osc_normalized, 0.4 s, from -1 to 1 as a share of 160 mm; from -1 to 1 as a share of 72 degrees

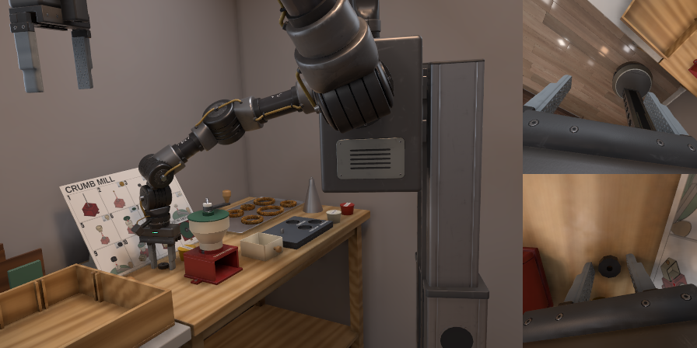R 635 -218 13, 0 0 -100, 99 -12 0, 49. L 462 429 546, 0 0 -100, 0 -100 0, 110. Base. Camera 57 1052 539, 20 -96 -20, -98 -19 -6

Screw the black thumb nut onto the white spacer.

[0.001, 0.002, -0.001, 0.001, 0.000, 0.000, 1.00, 0.000, 0.000, 0.000, 0.000, 0.000, 0.000, -1.00, 0.000, 0.000, 0.000]
